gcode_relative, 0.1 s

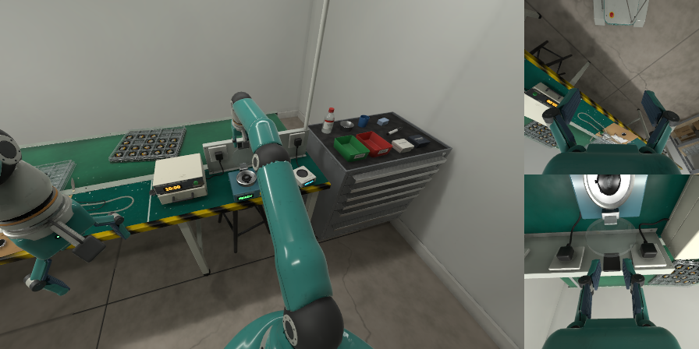R 538 -680 212, 26 -26 -93, 71 71 0, 36. L 433 -72 368, 0 0 -100, 0 100 0, 96. Camera 101 -73 725, 35 -64 -69, -88 -48 0

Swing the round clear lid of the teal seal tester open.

T1 G91 G1 X0.0 Y0.0 Z0.0 A0.0 B0.0 C0.0 S45.9
